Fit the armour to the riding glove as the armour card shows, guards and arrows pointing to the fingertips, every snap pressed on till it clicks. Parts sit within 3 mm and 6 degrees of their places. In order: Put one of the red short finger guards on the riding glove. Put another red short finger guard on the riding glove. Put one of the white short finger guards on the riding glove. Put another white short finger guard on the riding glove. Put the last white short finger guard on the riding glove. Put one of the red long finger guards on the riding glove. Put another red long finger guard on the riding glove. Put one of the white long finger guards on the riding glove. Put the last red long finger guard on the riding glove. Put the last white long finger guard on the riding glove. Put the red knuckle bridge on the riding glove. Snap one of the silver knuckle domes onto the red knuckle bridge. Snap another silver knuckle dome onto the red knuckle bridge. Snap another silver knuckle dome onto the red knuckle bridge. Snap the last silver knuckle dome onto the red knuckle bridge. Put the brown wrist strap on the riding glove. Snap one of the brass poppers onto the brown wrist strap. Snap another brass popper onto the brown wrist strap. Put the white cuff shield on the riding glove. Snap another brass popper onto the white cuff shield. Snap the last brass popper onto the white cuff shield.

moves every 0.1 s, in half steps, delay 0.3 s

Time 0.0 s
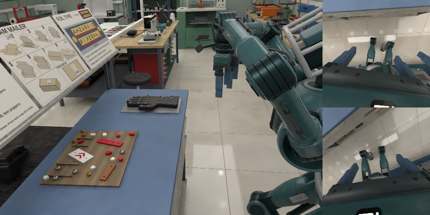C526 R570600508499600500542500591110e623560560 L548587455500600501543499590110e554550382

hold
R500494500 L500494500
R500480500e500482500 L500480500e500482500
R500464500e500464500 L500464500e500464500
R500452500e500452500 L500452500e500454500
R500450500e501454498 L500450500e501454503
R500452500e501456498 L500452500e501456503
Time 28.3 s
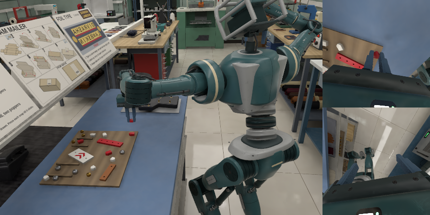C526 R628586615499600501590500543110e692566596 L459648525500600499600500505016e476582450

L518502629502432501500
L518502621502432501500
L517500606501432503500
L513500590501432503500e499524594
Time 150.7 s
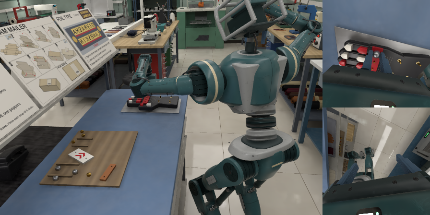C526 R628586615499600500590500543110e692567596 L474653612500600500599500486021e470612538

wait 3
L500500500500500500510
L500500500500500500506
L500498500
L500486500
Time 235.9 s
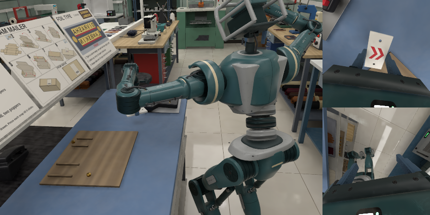C526 R628586615499600501590500544110e692566595 L463645542500600500535500406053e465597465

L578498598503580499500e487478620
L580500599501582498500e496480625
L577500600501580498500
L573500594503580499500
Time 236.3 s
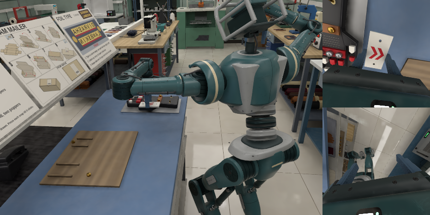C526 R628586615499600501590500543110e692566595 L480645563500600500477500403053e458592487

L569500587503580499500
L560500576502580501500
L552500567502582501500
L540504553502582501500e525500560
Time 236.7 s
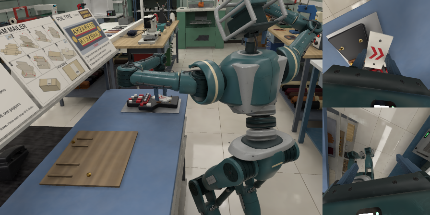C526 R628586615499600501590500543110e692566595 L496646583501600500427500432053e459589514

L530508539501578498500e520496542
L517510524501564498500e511504525
L509512511500546500500e505510512
L503512503502528501500e503504505
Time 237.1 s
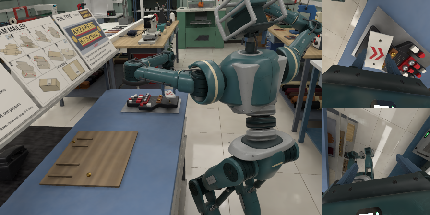C526 R628586615499600501590500543110e692566595 L506646595500600500401500484053e465589531

L502510501500512500500
hold
L500500500500500500500
hold
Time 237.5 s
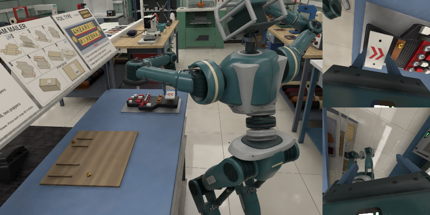C526 R628586615499600500590500543110e692566595 L508649598500600501401500514053e466590535

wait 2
L500504500
L500508500502500501500
L499510497504502501500
L499510497
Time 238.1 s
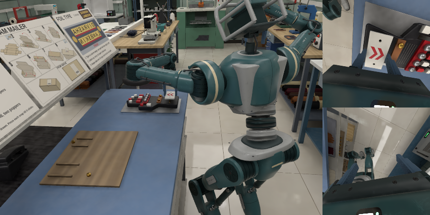C526 R628586615499600500590500544110e692566595 L508649598500600500401500515053e466590535

L498512499
L500512500
L500512500
L500512500
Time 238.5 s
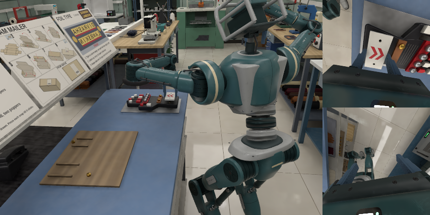C526 R628586615499600500590500544110e692566595 L508651598500600502401500516053e466591534

L500512500
L500512500
L500512500
L500512500
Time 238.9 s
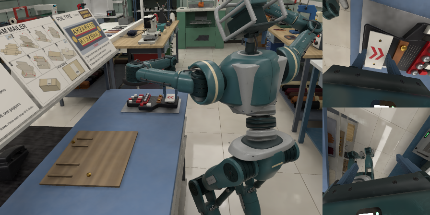C526 R628586615499600500590500543110e692567595 L508653598500600502401500515053e466592534

hold
L500500500
hold
hold
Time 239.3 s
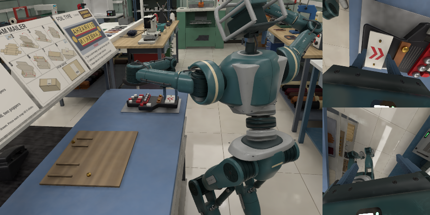C526 R628586615499600501590500544110e692566595 L508655598500600502401500515053e466593534

hold
hold
hold
L500500500500500500510
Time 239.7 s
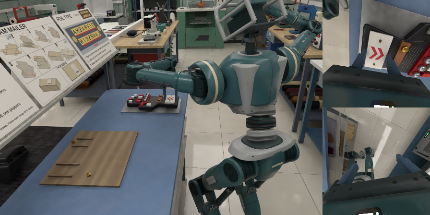C526 R628586615499600500590500543110e692567595 L508655598500600502401500515053e466593534

L500500500500500500506
hold
hold
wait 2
L500488500
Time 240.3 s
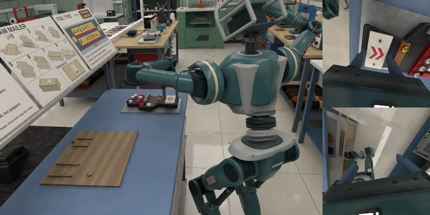C526 R628586615499600500590500544110e692566595 L508655598500600502401500515059e466593534

L497472497500498500500
L480460485499490502500
L458458468501478504468
L435468448500468506500
L417484432499462508500
L405494422499460510500e472498403
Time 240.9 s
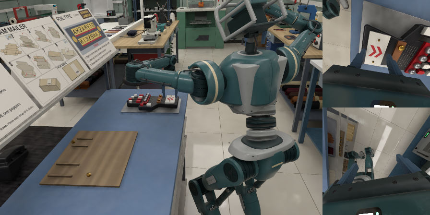C526 R628586615499600500590500543110e692566595 L506650596499600502401499513059e465591532

L400498418501460511500e478500397
L397500415501458509500e486504393
L399502415501458509500
L399500415503460509500
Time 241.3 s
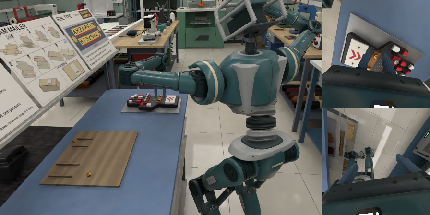C526 R628586615499600500590501544110e692566595 L490646583493600501401494487030e459590515

L397498415503460511500
L397500415503460511500
L398500417505460510500
L396500417507458511500
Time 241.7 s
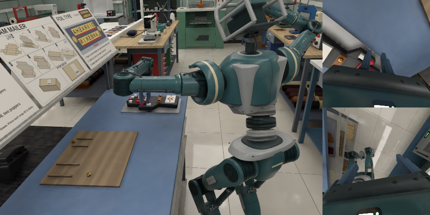C526 R628586615499600500590500544110e692567595 L468646566487599501410488458027e458592492

L397500415507458511500
L397500415507460511500
L397500415507460511500
L397504415507460511500
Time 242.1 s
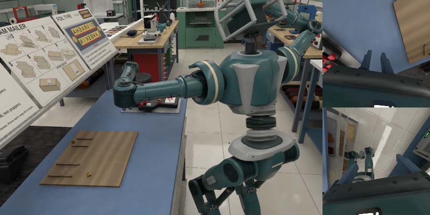C526 R628586615499600500590501544110e692567595 L447646548480598499427485433027e461596473

L398510417508462513500e522510463
L396510417510462514500e520510469
L400506418511462512500e515510478
L405504422511460512500e509504486
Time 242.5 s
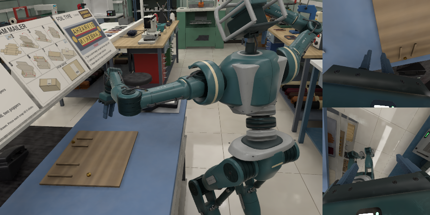C526 R628586615499600500590501544110e692567595 L425646530474596498451485414027e467598461

L412506428513460512500e504504493
L428514443513462512500e503504497
L448524460513464512500
L471530480511470512500
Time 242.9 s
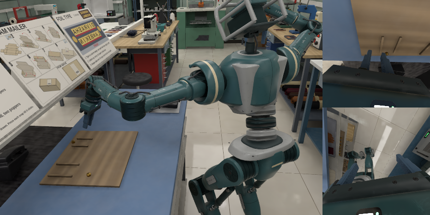C526 R628586615499600501590500543110e692566595 L404648513466594497479489403027e470599456

L488532492508478509500
L496522499505488504500
L498512499503494503500
hold
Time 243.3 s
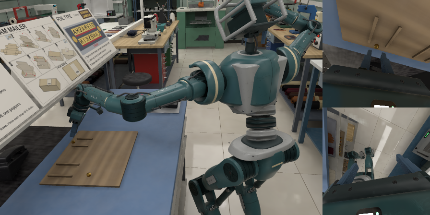C526 R628586615499600501590500544110e692566595 L392652504460592496505497400027e470600456

L502502501500500500500
hold
hold
hold
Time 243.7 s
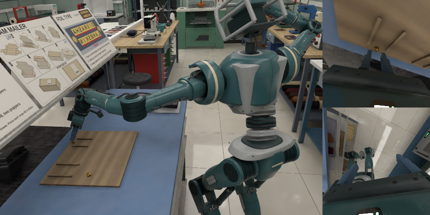C526 R628586615499600500590500543110e692566595 L392655503458591495511500401027e470600455

L497504501500504500500
L497512503500508500500
L493518502500508500500
L491520501
L492518499
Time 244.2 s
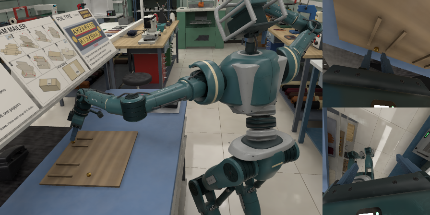C526 R628586615499600500590500543110e692566595 L392656504458591496509500400027e470600455

L494514500
L496508501
hold
L500502500
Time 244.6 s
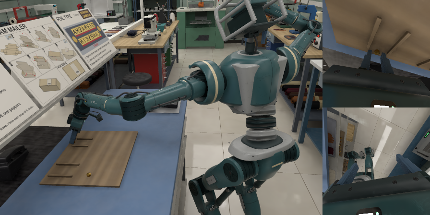C526 R628586615499600500590500544110e692566595 L390660504458591497506500400027e470600456

L500500500500500500480
hold
hold
hold
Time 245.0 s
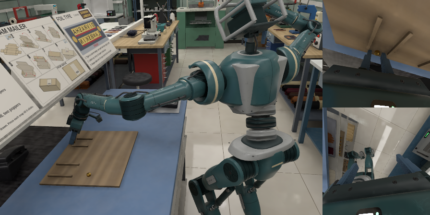C526 R628586615499600500590500544110e692566595 L390661504458591497506500400026e469599457

hold
hold
L500486500
L502470501500498500500
L515448507501492498500
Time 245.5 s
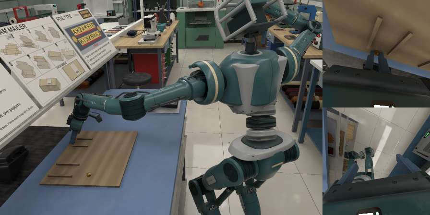C526 R628586615499600500590500543110e692566595 L390661504458591497506500400014e469599457

L532436517501484496500
L555450538502478494500
L572474557502472494500
L591490571502470494500
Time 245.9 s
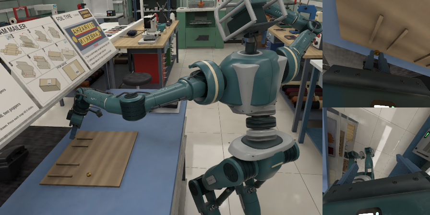C526 R628586615499600500590500543110e692566595 L391655504459591497509500400014e470599456

L604496577502470494500
L611492579502470494500
L611488581502468494500
L611490581501468496500
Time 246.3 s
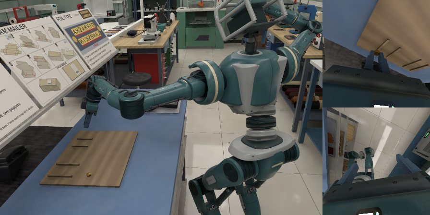C526 R628586615499600500590500543110e692566595 L408647517464593490529501404014e469598458

L612498582501468496500
L613502580501468496500
Re500500500 L613502580499468496500e473480590
L612502582499468497500
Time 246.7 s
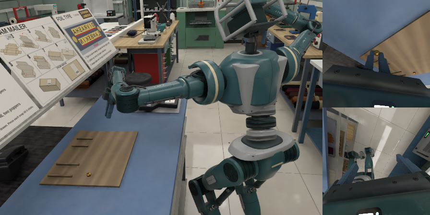C526 R628586615499600500590500543110e692566595 L431645533469594484550502413014e464597467

L611498581498470499500
L613502580499470497500
L611500579499468497500e502484620
L609500581498468499500e513482626
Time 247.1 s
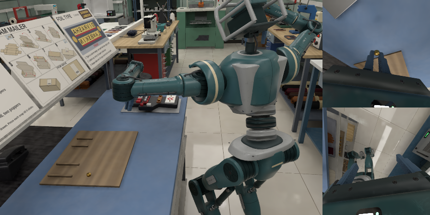C526 R628586615499600501590500543110e692566595 L454645550475594477568501427014e458593485

L609500579497470501500e523474625
L605502573497470501500e533474615
L598500569497468501500e540472605
L585500563497468501500e542478591
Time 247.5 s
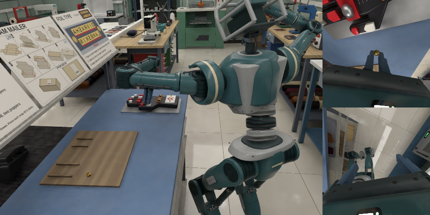C526 R628586615499600501590500544110e692566595 L477645567481594470583499444014e458590510

L573498553497470501500e541484576
L559502540495470503500e536494560
L545504531495470503500
L529506520497476503500
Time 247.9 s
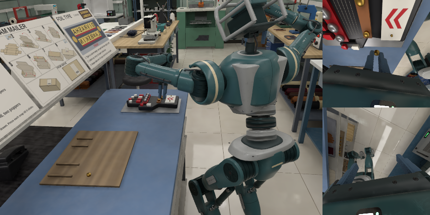C526 R628586615499600501590500544110e692566595 L497645580487593464593499464014e466585533

L517506512497484503500
L507506504497490501500
L502506501
L500506500
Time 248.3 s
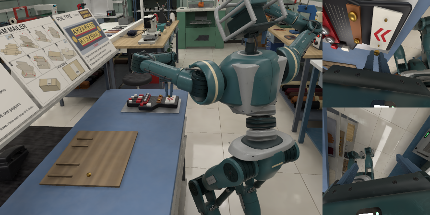C526 R628586615499600500590500544110e692567595 L506646586493591459598500482014e473584543

hold
hold
hold
hold
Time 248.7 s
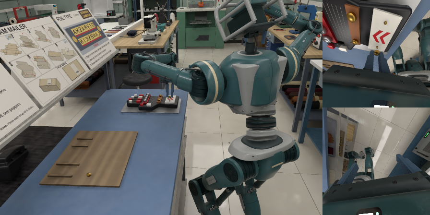C526 R628586615499600500590500544110e692567595 L506647586494591458599500485014e473585544

L499504497
L499510496
L499514496
L499514497
L500514500
L500512500
L500508500
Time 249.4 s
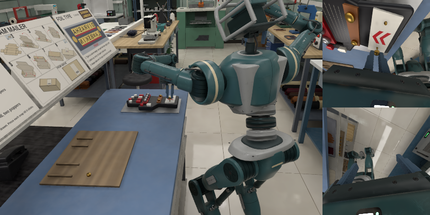C526 R628586615499600500590500544110e692567595 L506649586494591458599500485014e473586544

L500504500
L500502500
hold
hold
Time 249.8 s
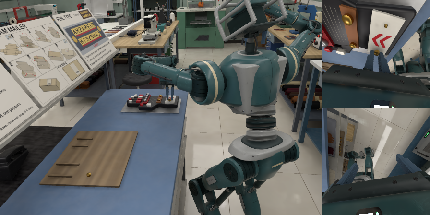C526 R628586615499600500590500543110e692567595 L506652586494591458599500485014e473587544

L500500500500500500510
L500500500500500500506
hold
hold
L500498500
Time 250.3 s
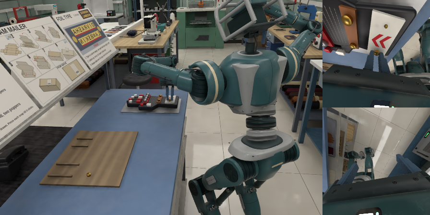C526 R628586615499600500590500543110e692567595 L506652586494591458599500485017e473587544

L500492500
L500484500504500499500
L499486502518500497500
L501494504531500495487
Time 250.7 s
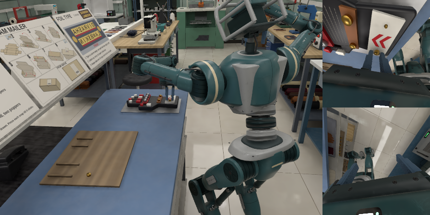C526 R628586615499600500590500544110e692567595 L506652586494591458599500485020e473587544

L501500504537500495500
L501500504538500493500
L502500507540500494500e472494443
L502502507537500495500
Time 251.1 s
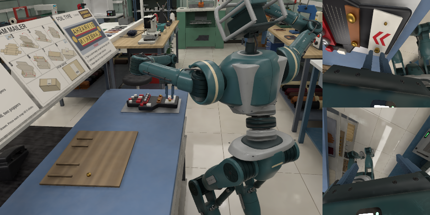C526 R628586615499600500590500544110e692567595 L506649586495595469599500485016e470586540

L501512503522500497500
L500520500509500499500
L500522500
L500526500
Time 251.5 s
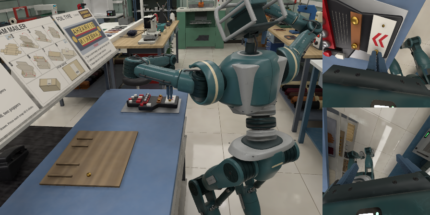C526 R628586615499600500590500543110e692567595 L506650587499600496599500485004e464585528

hold
hold
L498512499
L498500499
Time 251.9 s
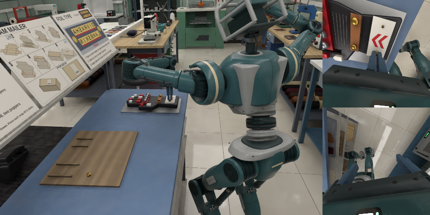C526 R628586615499600501590500544110e692567595 L506651588499600501599501485004e463586526

L500498500
hold
hold
hold
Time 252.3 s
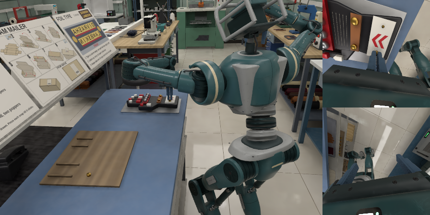C526 R628586615499600500590500543110e692567595 L506651588500600500599500485004e463587526

L500486500
L495474496500500500523
L477474474
L454484448
L435492427
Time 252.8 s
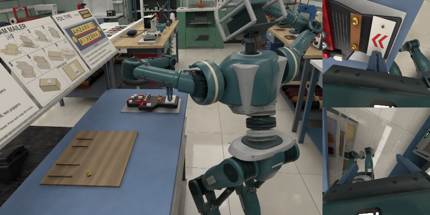C526 R628586615499600500590500544110e692567595 L506650587500600500599500485004e463586526

L428498416
L423500406498500499500e484516371
L417500398e497518365
L418500394
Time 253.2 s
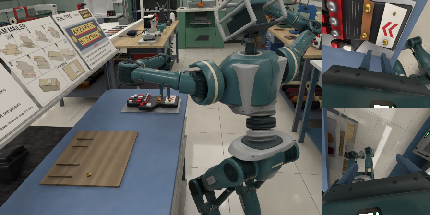C526 R628586615499600500590500544110e692567595 L498646578500600500599500485027e459586513

L421500393
L421500391
L424500390498500499500
L424500388
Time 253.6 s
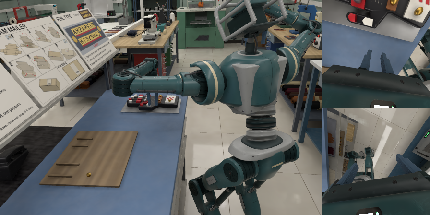C526 R628586615499600500590501543110e692567595 L481646558500600500599500485027e458591486

L424502388
L429500387e563538413
L431500386
L433500382e564514432
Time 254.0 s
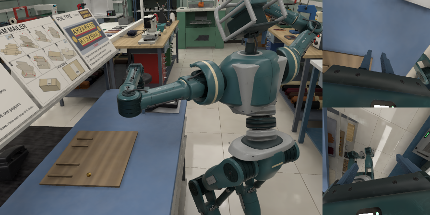C526 R628586615499600500590501544110e692567595 L465646535500600500599500485027e468600460

L435502381498500499500e559492441
L437500381e554480450
L439498380e548484461
L441498376e544476466
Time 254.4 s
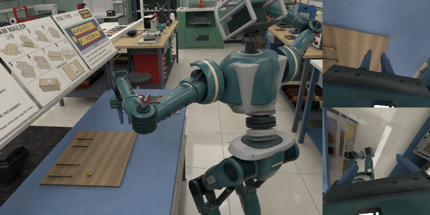C526 R628586615499600500590501543110e692566595 L451646511500600501599500485027e481606443

L445498377e538476472
L447500376e529484480
L451500377e521498488
L456502381
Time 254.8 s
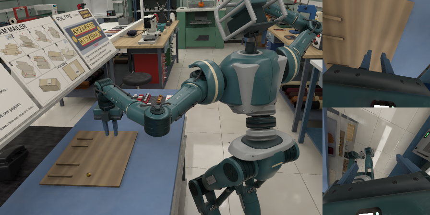C526 R628586615499600501590500544110e692566595 L440646489501600500599500485027e492602434

L461506391500500500500
L469522413
L476536436
L487542462
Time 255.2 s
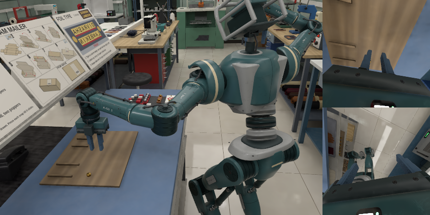C526 R628586615499600501590500544110e692566595 L428646460500600500599500485027e497600431

L492536485
L497524497
L500512500
L500504500
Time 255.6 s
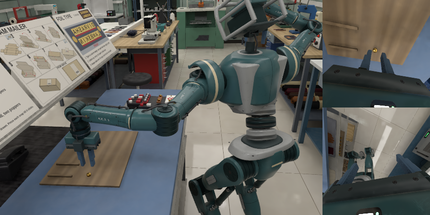C526 R628586615499600500590500543110e692566595 L423652446500600501599500485027e497601431

hold
hold
L498506499
L496512499
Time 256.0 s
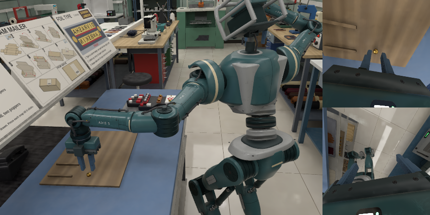C526 R628586615499600500590500543110e692566595 L423655445500600500599500485027e497601431

L496520499
L498526499
L500522500
L502516501
L500510500
